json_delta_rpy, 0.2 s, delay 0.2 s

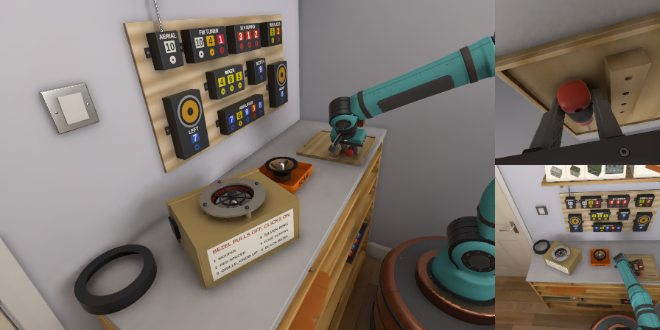R 457 -161 847, -11 -56 -82, 98 -19 0, 32. Camera 377 824 1301, 43 -78 -46, -90 -43 -10

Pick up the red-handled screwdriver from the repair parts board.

{"arm": {"position": {"x": 0.3, "y": 1.9, "z": 8.9}, "rotation": {"roll": -0.3, "pitch": -0.3, "yaw": 0.0}, "grip": 0.27}}
